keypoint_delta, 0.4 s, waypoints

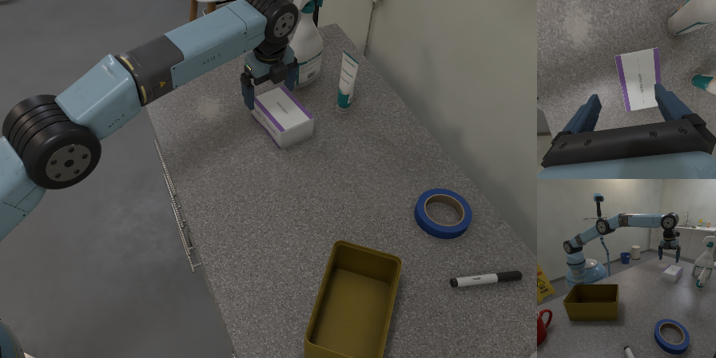R -2 741 852, -1 99 15, 85 -7 52, 94. Camera 868, 0 77 63, 100 1 0

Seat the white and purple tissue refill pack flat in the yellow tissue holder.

R509520521506504507507496505
